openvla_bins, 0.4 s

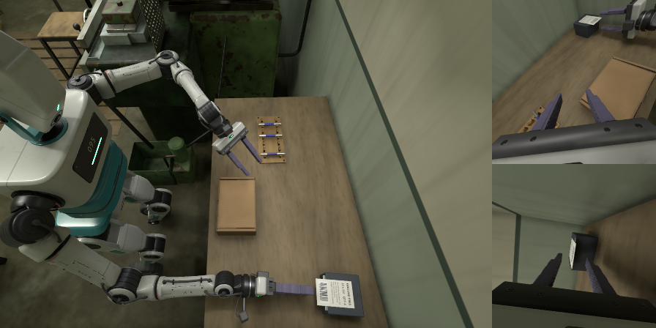R 190 403 791, 99 12 7, -12 50 86, 60. L 25 8 954, 58 71 40, -68 69 -24, 60. Base. Camera 965, 0 -51 -86

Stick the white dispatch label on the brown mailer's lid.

151 130 127 128 130 130 59 128 128 128 128 128 128 119 128 128 128
